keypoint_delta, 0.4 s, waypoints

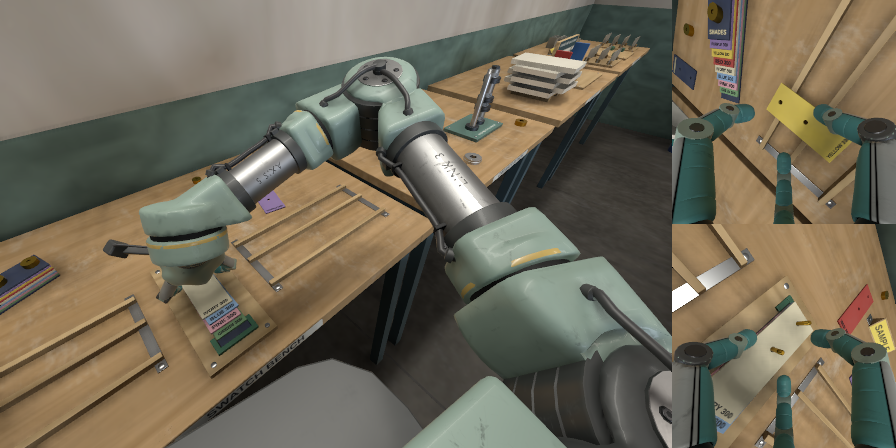R -257 406 337, -40 80 44, 43 -26 87, 66, tips 0 -41 146, 35 21 146, -36 20 146. L -515 386 116, -32 87 38, 94 25 24, 72, tips 0 44 146, 38 -22 146, -38 -22 147. Base. Camera 465, 0 67 75, 100 0 0

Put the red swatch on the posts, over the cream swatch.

R452474639496500498494491508t500498500i503501500m497502500 L500500500504501501496499499t500500500i500500500m500500499 B500500500
